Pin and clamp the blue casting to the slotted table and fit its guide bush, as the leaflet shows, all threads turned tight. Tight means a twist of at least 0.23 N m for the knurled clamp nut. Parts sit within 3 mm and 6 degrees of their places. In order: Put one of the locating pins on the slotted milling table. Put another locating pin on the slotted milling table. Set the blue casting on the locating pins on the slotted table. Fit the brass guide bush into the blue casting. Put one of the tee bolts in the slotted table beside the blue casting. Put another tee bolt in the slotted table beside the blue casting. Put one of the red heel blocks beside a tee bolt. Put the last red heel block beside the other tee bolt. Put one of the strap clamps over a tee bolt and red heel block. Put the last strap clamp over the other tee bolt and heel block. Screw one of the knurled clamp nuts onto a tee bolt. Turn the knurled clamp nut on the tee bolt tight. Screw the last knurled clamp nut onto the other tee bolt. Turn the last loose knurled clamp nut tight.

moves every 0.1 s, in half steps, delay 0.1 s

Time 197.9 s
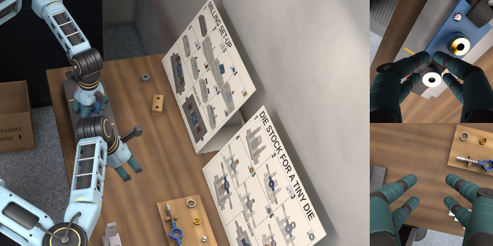C550 R494835495537590521551499414038t519473631i519527631m481527631r481473631e466792408 L461858558500600500563500578004t519510631i519490631m481474633r481527633e411787614

Lm500501499r500498499
Lm500504499r500495499
hold
L497498501r500497499
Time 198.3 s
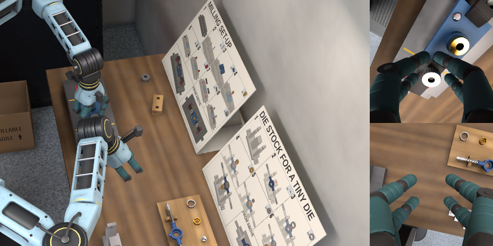C550 R495835495537590521551499414038t519473631i519527631m481527631r481473631e466792408 L461858558500600500563500578004t519510631i519490631m481474632r481527632e411787614

hold
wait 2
L498478499t500517500i500483500m500499499r500502500
L501458503t500521500i500478500m500495499r500506500
L513454526500494496500
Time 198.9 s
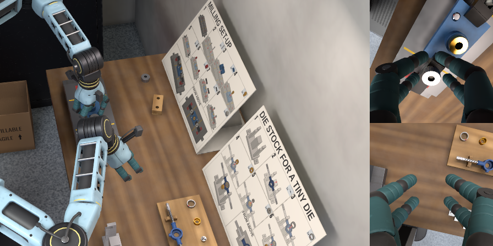C550 R495835495537590521551499414038t519473631i519527631m481527631r481473631e466792408 L461856558500600500563500578017t519517631i519484631m481474631r481526631e411787614

L528464551501488491500i500489500
L545478582502478480500m500498500
L556488602503470472500
L560496614504464465500
